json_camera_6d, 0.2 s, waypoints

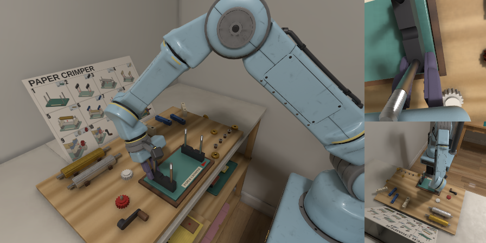R -88 150 557, 31 91 28, -59 41 -70, 15. Camera 1277, 2 -85 -52
{"arm": {"position": [-0.088, 0.150, 0.557], "rotation": [0.748, -0.053, -0.662, -0.588, 0.410, -0.697], "gripper": 0.015}}

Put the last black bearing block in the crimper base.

{"arm": {"position": [-0.088, 0.152, 0.558], "rotation": [0.752, -0.055, -0.656, -0.583, 0.408, -0.702], "gripper": 0.028}}
